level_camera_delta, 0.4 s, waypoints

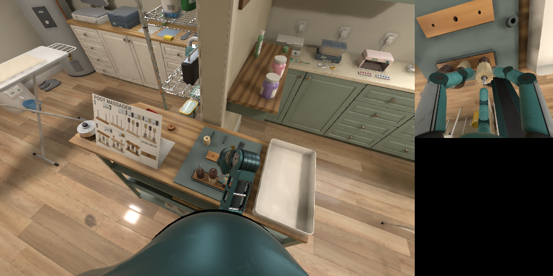R 86 674 317, 0 100 0, 42 0 -91, 46, tips 0 -31 152, 27 16 152, -27 16 152. Base. Camera 816, 0 79 61, 100 0 0

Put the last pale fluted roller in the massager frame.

R487454537499503500503t500499500i501501500m499501500
